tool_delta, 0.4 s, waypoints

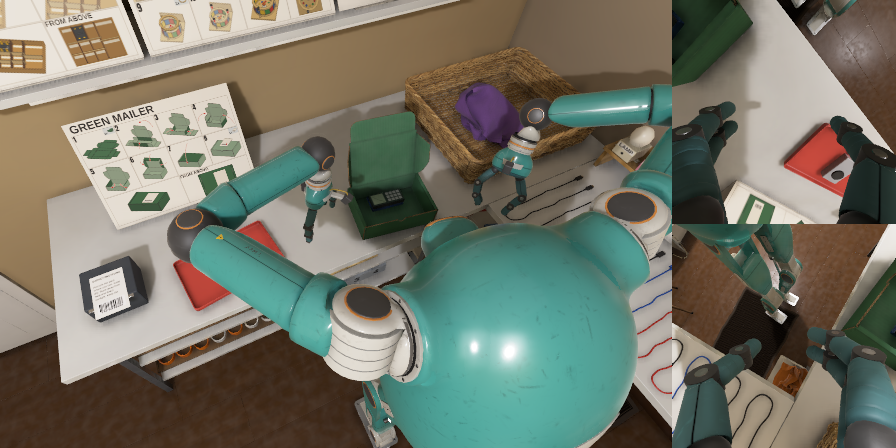R 414 790 601, -23 87 -44, -84 5 54, 51, tips 0 -35 146, 12 34 146, -12 33 146. L -31 823 572, -1 100 -1, -38 -1 -93, 105, tips 0 62 146, 12 -61 147, -12 -61 147. Base. Camera 936, 1 83 56, 100 -2 0

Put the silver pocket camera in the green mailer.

R500500500t500500500i500500500m500500500 L398575504500501443501t500500500i500500500m500500500 B500500500
